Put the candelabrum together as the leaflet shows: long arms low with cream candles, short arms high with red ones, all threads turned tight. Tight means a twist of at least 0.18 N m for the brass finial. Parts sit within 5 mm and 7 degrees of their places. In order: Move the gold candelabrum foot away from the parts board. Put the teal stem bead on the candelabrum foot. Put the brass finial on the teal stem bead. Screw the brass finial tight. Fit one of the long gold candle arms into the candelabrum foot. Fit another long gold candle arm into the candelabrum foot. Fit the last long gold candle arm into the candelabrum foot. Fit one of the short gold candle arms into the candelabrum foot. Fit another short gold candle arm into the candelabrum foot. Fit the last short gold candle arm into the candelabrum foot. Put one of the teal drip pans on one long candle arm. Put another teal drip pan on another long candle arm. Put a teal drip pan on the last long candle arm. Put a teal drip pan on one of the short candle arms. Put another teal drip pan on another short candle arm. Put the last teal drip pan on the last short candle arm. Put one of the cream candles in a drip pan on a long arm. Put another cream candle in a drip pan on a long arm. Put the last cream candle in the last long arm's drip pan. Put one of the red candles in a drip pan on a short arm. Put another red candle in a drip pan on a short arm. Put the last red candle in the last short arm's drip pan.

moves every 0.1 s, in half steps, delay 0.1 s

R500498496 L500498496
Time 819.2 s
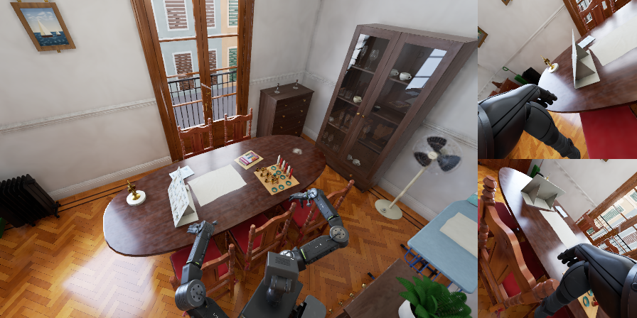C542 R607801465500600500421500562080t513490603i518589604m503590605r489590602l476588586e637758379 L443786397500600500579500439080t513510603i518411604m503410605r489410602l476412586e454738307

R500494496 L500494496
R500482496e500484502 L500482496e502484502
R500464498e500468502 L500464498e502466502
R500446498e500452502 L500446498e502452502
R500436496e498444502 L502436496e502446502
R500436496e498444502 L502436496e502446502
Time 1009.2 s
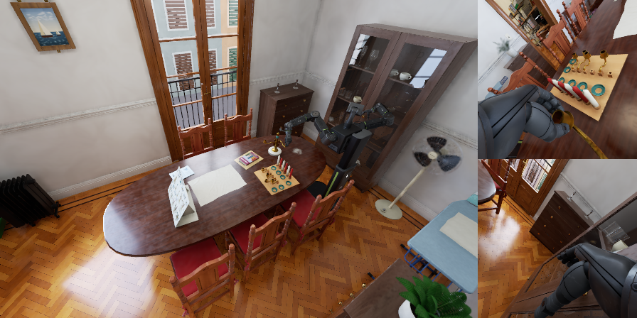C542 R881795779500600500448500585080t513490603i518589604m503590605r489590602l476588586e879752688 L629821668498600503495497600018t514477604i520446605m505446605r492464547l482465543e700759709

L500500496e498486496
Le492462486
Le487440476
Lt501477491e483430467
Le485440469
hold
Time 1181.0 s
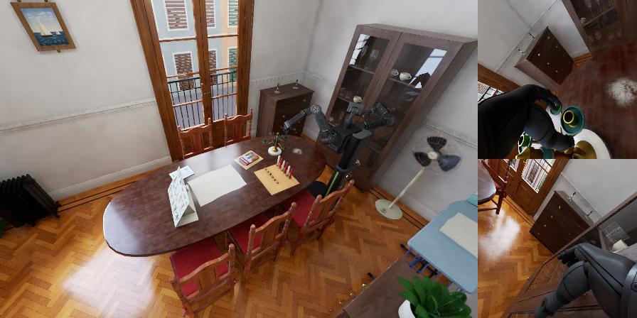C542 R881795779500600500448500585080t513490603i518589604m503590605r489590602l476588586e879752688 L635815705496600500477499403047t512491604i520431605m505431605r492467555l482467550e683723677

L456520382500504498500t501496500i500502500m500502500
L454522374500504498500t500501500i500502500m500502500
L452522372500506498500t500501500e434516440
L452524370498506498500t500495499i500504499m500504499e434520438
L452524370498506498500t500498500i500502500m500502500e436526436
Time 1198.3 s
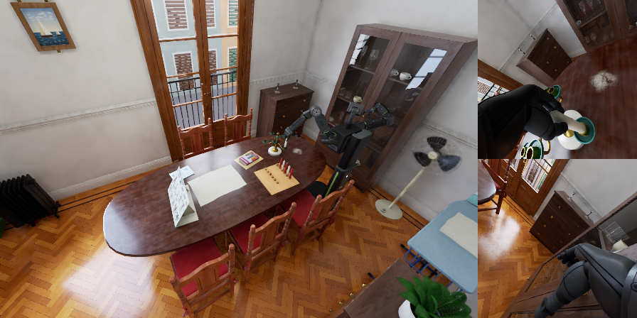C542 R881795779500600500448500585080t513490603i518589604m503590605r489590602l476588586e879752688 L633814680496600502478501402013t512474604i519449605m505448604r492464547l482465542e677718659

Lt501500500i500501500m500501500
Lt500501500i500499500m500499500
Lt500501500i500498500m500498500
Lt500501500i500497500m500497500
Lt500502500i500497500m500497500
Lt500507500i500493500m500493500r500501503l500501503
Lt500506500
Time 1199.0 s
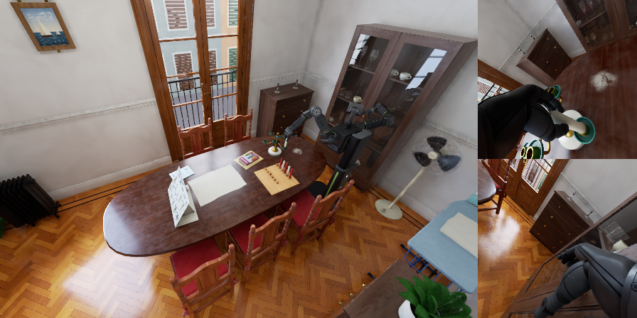C542 R881795779500600500448500585080t513490603i518589604m503590605r489590602l476588586e879752688 L633814680496600502478501402020t513477604i520445605m505444605r492464547l482465543e677718659

Li500495501r500502504l501502505
Lm500498501r500501504l500500503
L500486498i500499500r500500503
L500462498r500499503l500500501
L500444498r500500502l500500501
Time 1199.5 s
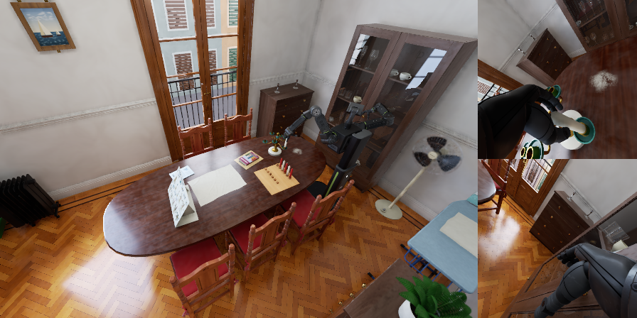C542 R881795779500600500448500585080t513490603i518589604m503590605r489590602l476588586e879752688 L633813680496600502478501402031t512483604i520439605m505438605r492466553l482466548e678717660

L500438498
L500450498l500500501
L498470496r500500501l501501502
hold
Ll500501501
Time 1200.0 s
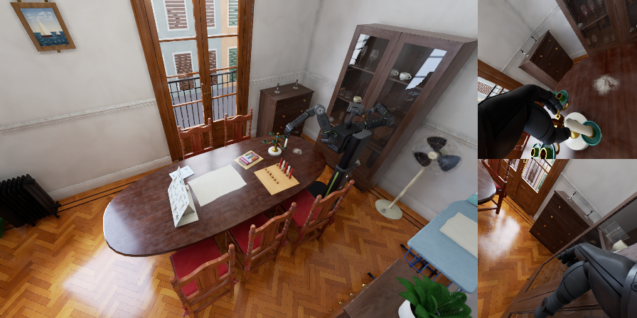C542 R881795779500600500448500585080t513490603i518589604m503590605r489590602l476588586e879752688 L633803680496600502478501402031t512483604i520439605m505438606r492466555l482467550e683714660

hold
L500500498
L500496498t500501500i500499500m500499500
L500480494l501500500
L497468484i500499500
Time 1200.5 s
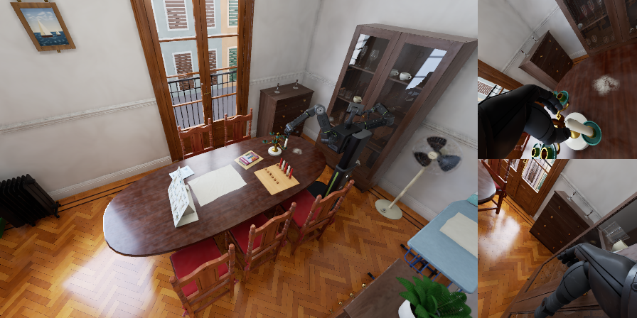C542 R881795779500600500448500585080t513490603i518589604m503590605r489590602l476588586e879752688 L633802680496600502478501402033t512483604i520438605m505437606r492466555l482467550e684714660

L492482454500502498500e495494472
L485508423498504498500e471504457
L479538399498506498500
L476556389498506498500
L476564385498506498500
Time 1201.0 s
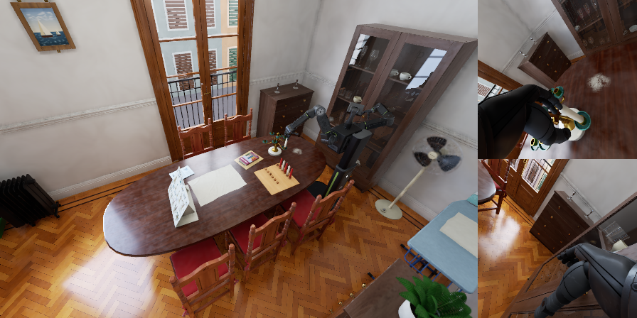C542 R881795779500600500448500585080t513490603i518589604m503590605r489590602l476588586e879752688 L630804665498600501475501403033t512483604i520438605m505437606r492466555l482467550e678715651

L478566385498506498500
L480568383498506498500
L480568385498506498500
L480574387498506498500
L479580395
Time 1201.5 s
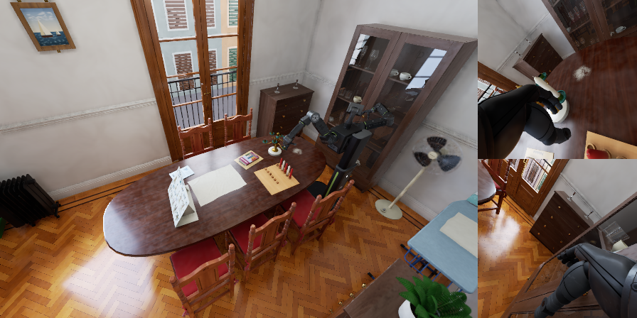C542 R881795779500600500448500585080t513490603i518589604m503590605r489590602l476588586e879752688 L625819641500600501471501404033t512483604i520438605m505437606r492466555l482467550e664724639

L485588415496504498500e444564442
L488592440
L493582466
L499562484
L500536494
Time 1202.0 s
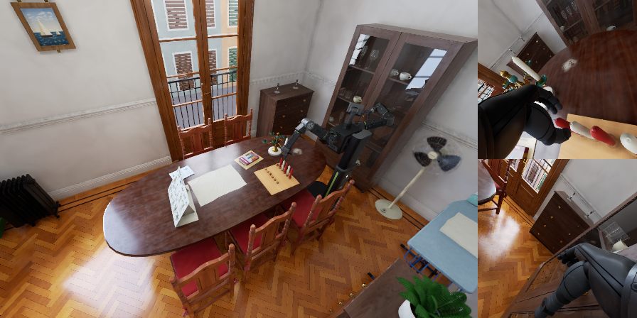C542 R881794779500600500448500585080t513490603i518589604m503590605r489590602l476588586e879752688 L623836629501600500469500405033t512483604i520438605m505437606r492466555l482467550e654736630

L500516498500500502500
hold
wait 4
L502500500
hold
hold
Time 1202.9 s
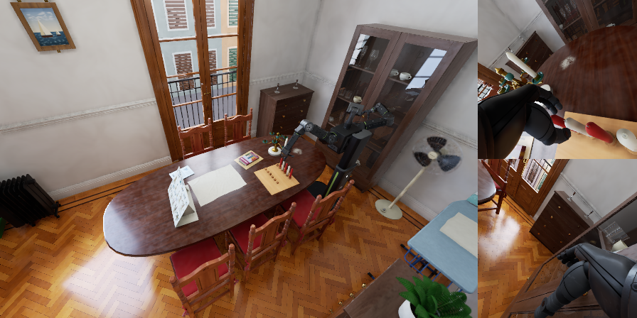C542 R881794779500600500448500585080t513490603i518589604m503590605r489590602l476588586e879752688 L623838629500600500469500405033t512483604i520438605m505437606r492466555l482467550e653737629

hold
L500514500
L500530500
L498544500
L498548500
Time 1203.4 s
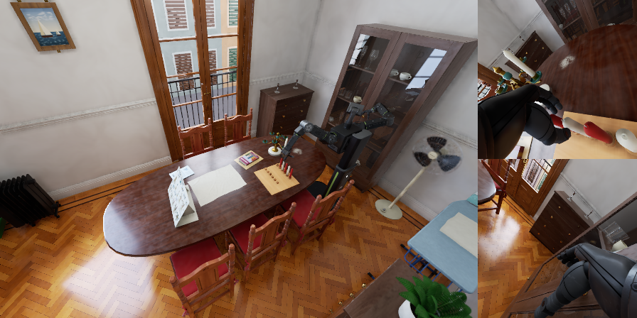C542 R881795779500600500448500585080t513490603i518589604m503590605r489590602l476588586e879752688 L623842629500600500469500405033t512483604i520438605m505437606r492466555l482467550e651740628

L500544500
L500538500
L500524498
hold
hold
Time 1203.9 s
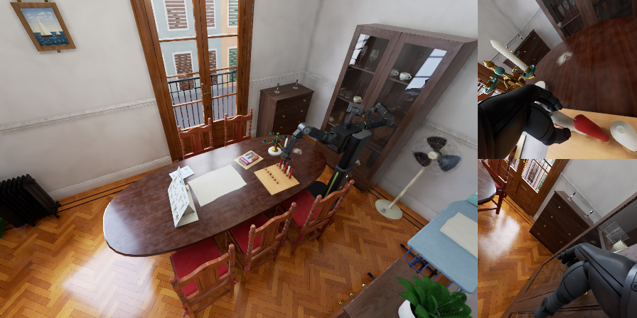C542 R881794779500600500448500585080t513490603i518589604m503590605r489590602l476588586e879752688 L623849629500600500469500405033t512483604i520438605m505437606r492466555l482467550e649745626

hold
Lt500497500i500502500m500503500
Lt500495500i500504500m500506500
Lt500495500i500504500
Lt500496500i500504500m500506500
Lt500496500i500504500m500506500
Lt500496500i500504500m500506500
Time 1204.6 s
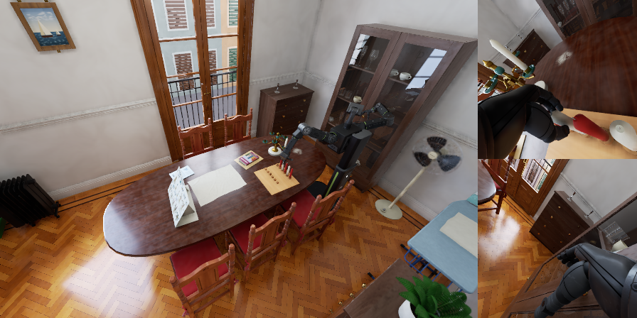C542 R881794779500600500448500585080t513490603i518589604m503590605r489590602l476588586e879752688 L623849629500600500469500405022t513478604i520443605m505444606r492466555l482467550e649745626

Lt500496500i500504500m500506499
Lt500496500i500504500m500506499
Lt500501500i500504500m500501499
Li500505500
Lt500496499i500501500m500502499
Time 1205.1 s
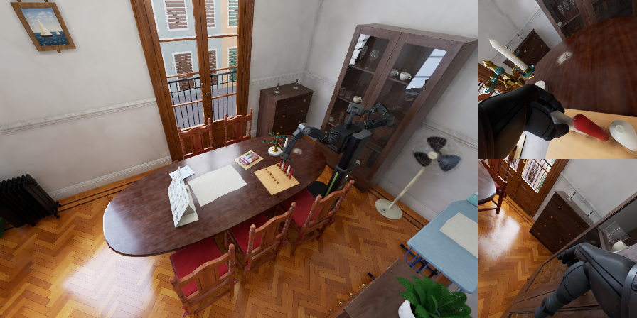C542 R881794779500600500448500585080t513490603i518589604m503590605r489590602l476588586e879752688 L623849629500600500469500405016t513478605i520449606m505449605r492466555l482467550e649745626

Lt501489497i499501499m500505498r500500499l500500499
Lt501485496i499503498m500506498r500500497l500500498
hold
Lt501488497i499505499m499506498l501500498
Li499506498m499507497r500500498l501500498
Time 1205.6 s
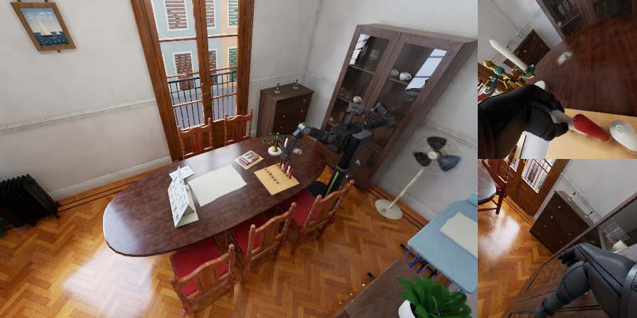C542 R881794779500600500448500585080t513490603i518589604m503590605r489590602l476588586e879752688 L623849629500600500469500405013t513474604i520448605m505449605r492466553l482467548e649745626

Lr500500498
Lr500500498l500500498
Lr500500498l500500498
Lr500500498
Lr500500498l500500498
L502492500
L500478500
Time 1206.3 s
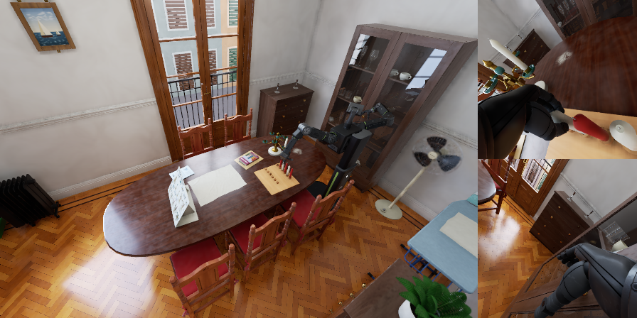C542 R881794779500600500448500585080t513490603i518589604m503590605r489590602l476588586e879752688 L623849629500600500469500405013t513475605i520448605m505450605r492466549l482467544e649745626

L500462500t500488497r500499499l500499499
L500448500
L502430500
L502404500e535440521
L500382500t501487496m500507497r499499499l500499500e547430526
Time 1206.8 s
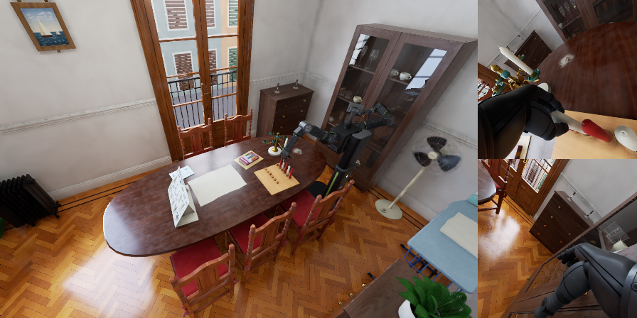C542 R881794779500600500448500585080t513490603i518589604m503590605r489590602l476588586e879752688 L623839629500600500469500405013t513475605i520448605m505450605r492465548l482466543e653737630

L500368500t501485495i499506498m500508497e553428528
L498362504500498500500t501484495e557432532
L494360512500494498500i499507498e557438534
L483368531500486498500m500509496e553448536
L468382555500478498500e547458538
